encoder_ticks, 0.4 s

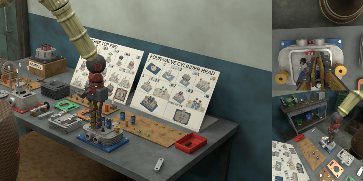R joints -13 14 40 97 0 29 -36, 519 114 83, 0 0 -100, -75 66 0, 7. Torso joints 252. Base. Camera 596 -1530 929, 5 92 -38, 100 -4 3
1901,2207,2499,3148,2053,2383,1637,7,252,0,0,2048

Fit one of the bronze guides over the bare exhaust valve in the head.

1901,2211,2501,3146,2053,2380,1637,0,252,0,0,2048
